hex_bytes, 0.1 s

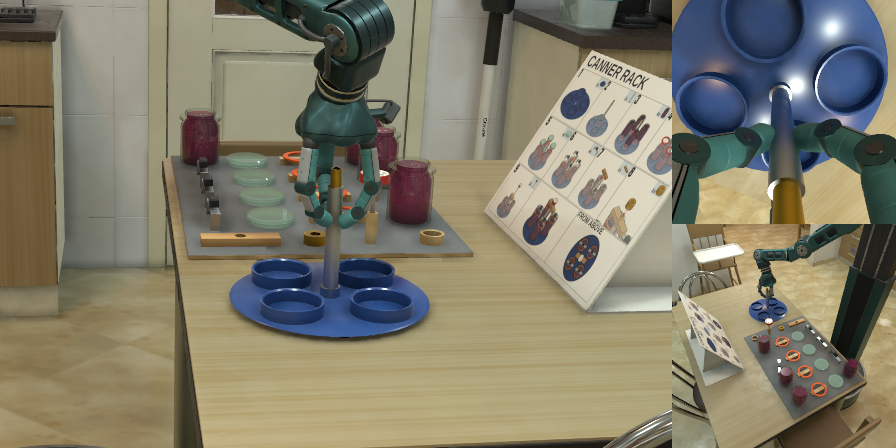R 16 398 1293, 0 100 -5, 24 -5 -97, 11, tips 0 -16 152, 13 8 151, -9 5 149. Base. Camera 509, 2 30 95, 100 -5 0

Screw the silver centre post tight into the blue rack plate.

8008008007F17DAA9CE5D800800800800800800800800800800800800
